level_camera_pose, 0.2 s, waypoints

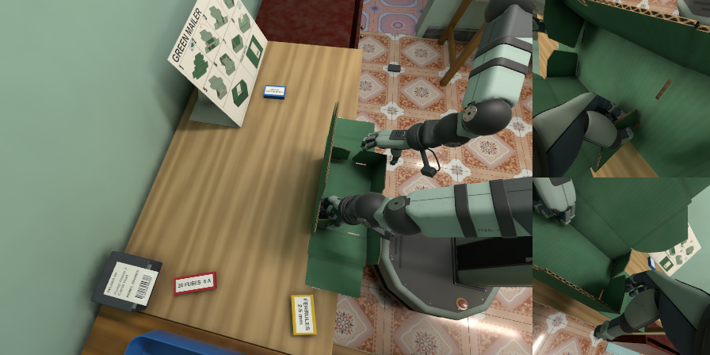R 272 650 339, -1 100 0, -87 -1 49, 73, tips 13 -3 105, 17 82 105, 3 82 105, -11 82 102. L 118 690 159, -44 82 -36, -8 -44 -90, 13, tips 14 -29 102, 17 -42 100, 2 -68 103, -11 -76 102. Base. Camera 1510, -7 92 40, 100 7 0
R568662335499600500413499549073t500500500i500500500m500500500r500500500 L529673290456582464492456410013t500500500i500500500m500500500r500500500 B500500500

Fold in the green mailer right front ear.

R566663335499600500412499548066t500503500i500495500m500496500r501496500 L530676289457581460492452412001t499485494i500516490m499482502
